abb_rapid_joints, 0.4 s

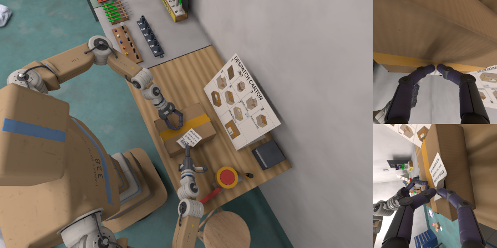R joints 38 47 -63 105 -23 -8 -127, 439 -102 144, 45 75 -48, -25 -41 -88, 3, tips 0 -5 144, 0 15 148. L joints 76 25 -103 87 -26 -4 -15, 467 19 118, 25 -64 -72, 94 35 1, 2, tips 0 12 144, 0 -7 143. Torso joints 535. Base. Camera 274 -295 1133, 21 28 -94, 86 -51 4
T_ROB_R: MoveAbsJ [37.7,46.9,-62.6,105.2,-23.4,-8.0,-127.2], vmax, fine, tool0;
T_ROB_R: g_MoveTo 3.0;
T_ROB_R: Set_thumb [0.0,-4.8,144.3];
T_ROB_R: Set_index [0.0,14.8,147.8];
T_ROB_L: MoveAbsJ [76.3,24.6,-103.4,86.6,-26.3,-3.9,-14.6], vmax, fine, tool0;
T_ROB_L: g_MoveTo 2.1;
T_ROB_L: Set_thumb [0.0,11.7,144.0];
T_ROB_L: Set_index [0.0,-7.0,143.4];
Set_torso [534.8];
Set_base [0.0,0.0,0.0];

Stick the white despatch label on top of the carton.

T_ROB_R: MoveAbsJ [39.0,46.5,-62.1,106.0,-24.4,-8.7,-125.7], vmax, fine, tool0;
T_ROB_R: g_MoveTo 0.0;
T_ROB_R: Set_thumb [0.0,-5.6,144.2];
T_ROB_R: Set_index [0.0,0.3,142.7];
T_ROB_L: MoveAbsJ [76.0,24.3,-103.6,86.2,-26.4,-3.7,-14.6], vmax, fine, tool0;
T_ROB_L: g_MoveTo 17.2;
T_ROB_L: Set_thumb [0.0,17.8,147.5];
T_ROB_L: Set_index [0.0,-16.6,147.3];
